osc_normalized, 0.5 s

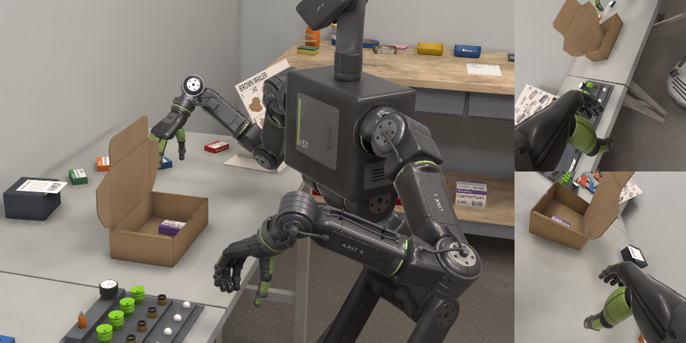R 225 -542 948, 3 -2 -100, 94 34 2, 79, tips 15 0 125, 21 94 126, 4 94 126, -13 94 122, -27 94 107. L 422 250 977, 18 2 -98, -19 98 -2, 52, tips 15 -13 124, 21 -81 125, 4 -80 125, -12 -81 121, -28 -83 109. Base. Camera 1034 1321 1704, -47 -80 -36, -86 50 1

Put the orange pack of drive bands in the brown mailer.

[0.234, -0.669, -0.086, -0.219, -0.023, -0.406, -0.87, 0.000, 0.000, 0.000, 0.000, 0.000, 0.000, 0.000, 0.000, 0.000, 0.000, 0.000, 0.000, 0.000, 0.000, 0.000, 0.001, -0.004, 0.001, 0.000, 0.000, 0.000, -0.09, 0.000, 0.000, 0.000, 0.000, 0.000, 0.000, 0.000, 0.000, 0.000, 0.000, 0.000, 0.000, 0.000, 0.000, 0.000, 0.000, 0.000, 0.000]
